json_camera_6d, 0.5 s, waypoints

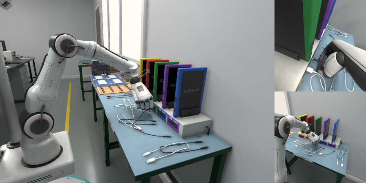R 74 119 1006, 20 84 51, 36 42 -83, 0, tips 24 56 155, 26 75 157, 10 64 90, -14 61 80, -31 59 73. Base. Camera 452, 2 -95 -30
{"arm": {"position": [0.074, 0.119, 1.006], "rotation": [0.912, -0.352, 0.213, 0.358, 0.423, -0.832], "gripper": 0.000, "thumb": [0.024, 0.056, 0.155], "index": [0.026, 0.075, 0.157], "middle": [0.010, 0.064, 0.090], "ring": [-0.014, 0.061, 0.080], "little": [-0.031, 0.059, 0.073]}, "base": [0.000, 0.000, 0.000]}

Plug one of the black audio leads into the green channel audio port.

{"arm": {"position": [0.085, 0.116, 1.011], "rotation": [0.910, -0.355, 0.214, 0.360, 0.422, -0.832], "gripper": 0.000, "thumb": [0.028, 0.081, 0.140], "index": [0.032, 0.050, 0.140], "middle": [0.009, 0.064, 0.090], "ring": [-0.014, 0.061, 0.079], "little": [-0.031, 0.059, 0.073]}, "base": [0.000, 0.000, 0.000]}
